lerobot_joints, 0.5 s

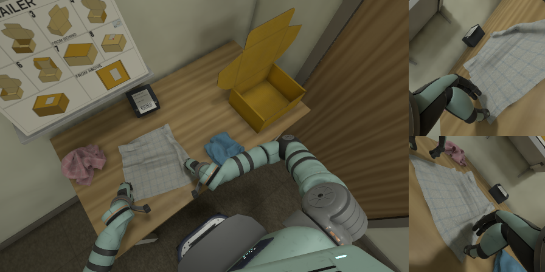R joints 38 40 -63 121 42 -102 107, 399 -100 42, 0 0 -100, 100 5 0, 31, tips 12 17 105, 19 61 105, 3 61 105. L joints 29 39 -42 110 45 -82 65, 466 146 43, 0 0 -100, -97 26 0, 30, tips 12 -18 104, 18 -61 105, 3 -61 106. Torso joints 276. Base. Camera 196 24 897, 32 -28 -91, -60 -80 3
{"right_j1.pos": 38.0, "right_j2.pos": 40.1, "right_j3.pos": -62.9, "right_j4.pos": 120.8, "right_j5.pos": 42.3, "right_j6.pos": -101.9, "right_j7.pos": 106.9, "right_grip.pos": 39, "right_thumb_x.pos": 11.6, "right_thumb_y.pos": 17.2, "right_thumb_z.pos": 104.9, "right_index_x.pos": 18.7, "right_index_y.pos": 61.2, "right_index_z.pos": 104.8, "right_middle_x.pos": 3.1, "right_middle_y.pos": 60.8, "right_middle_z.pos": 105.4, "left_j1.pos": 29.4, "left_j2.pos": 39.4, "left_j3.pos": -41.7, "left_j4.pos": 110.4, "left_j5.pos": 45.0, "left_j6.pos": -82.1, "left_j7.pos": 65.1, "left_grip.pos": 37, "left_thumb_x.pos": 11.9, "left_thumb_y.pos": -18.2, "left_thumb_z.pos": 104.3, "left_index_x.pos": 17.7, "left_index_y.pos": -60.9, "left_index_z.pos": 105.4, "left_middle_x.pos": 3.0, "left_middle_y.pos": -61.0, "left_middle_z.pos": 105.6, "t1.pos": 275.7, "forward.pos": 0.0, "left.pos": 0.0, "turn_left.pos": 0.0}

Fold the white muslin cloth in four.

{"right_j1.pos": 37.7, "right_j2.pos": 40.0, "right_j3.pos": -63.3, "right_j4.pos": 120.1, "right_j5.pos": 41.4, "right_j6.pos": -101.0, "right_j7.pos": 106.7, "right_grip.pos": 38, "right_thumb_x.pos": 12.6, "right_thumb_y.pos": 18.1, "right_thumb_z.pos": 104.9, "right_index_x.pos": 17.7, "right_index_y.pos": 60.2, "right_index_z.pos": 105.8, "right_middle_x.pos": 3.1, "right_middle_y.pos": 60.9, "right_middle_z.pos": 105.4, "left_j1.pos": 29.2, "left_j2.pos": 39.3, "left_j3.pos": -42.1, "left_j4.pos": 109.6, "left_j5.pos": 44.4, "left_j6.pos": -80.7, "left_j7.pos": 64.1, "left_grip.pos": 37, "left_thumb_x.pos": 12.8, "left_thumb_y.pos": -18.1, "left_thumb_z.pos": 104.4, "left_index_x.pos": 18.4, "left_index_y.pos": -60.9, "left_index_z.pos": 105.4, "left_middle_x.pos": 3.0, "left_middle_y.pos": -61.1, "left_middle_z.pos": 105.5, "t1.pos": 275.6, "forward.pos": 0.0, "left.pos": 0.1, "turn_left.pos": 0.0}
